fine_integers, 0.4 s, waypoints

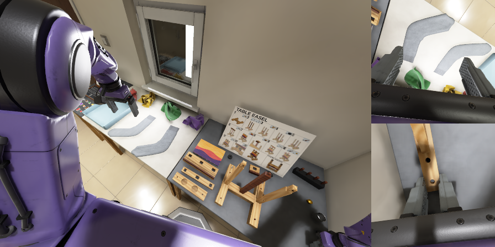R 185 -561 18, -21 3 -98, 28 96 -3, 23. L 446 370 405, 0 0 -100, 0 100 0, 94. Base. Camera 125 18 788, 63 15 -77, 23 -97 0
18491,-56145,1804,-4215,-28970,-8,2267,44644,36961,40472,1,31415,5,9400,0,0,0

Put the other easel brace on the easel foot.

18491,-56145,3004,-4091,-29013,-85,0,44577,37020,40525,1,31414,1,9400,-18,0,7
